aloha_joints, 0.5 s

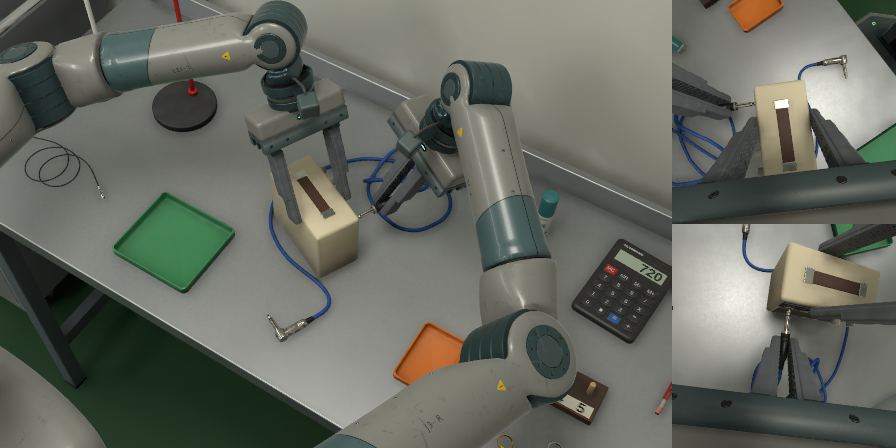R joints 70 21 -57 73 -95 100 -109, 683 -82 92, -17 34 -92, 43 87 24, 11. L joints 73 19 -67 86 -90 92 -52, 618 -7 109, -17 -34 -93, -90 44 0, 70. Torso joints 661. Camera -10 -438 1134, 49 31 -82, 54 -84 0
[1.282, 0.336, -1.167, 1.502, -1.566, 1.613, -0.913, 0.55, 1.219, 0.367, -1.003, 1.268, -1.652, 1.738, -1.894, 0.09, 0.661]

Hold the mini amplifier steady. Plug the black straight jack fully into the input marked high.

[1.282, 0.337, -1.166, 1.505, -1.572, 1.607, -0.907, 0.47, 1.209, 0.370, -1.002, 1.310, -1.642, 1.741, -1.862, 0.00, 0.661]
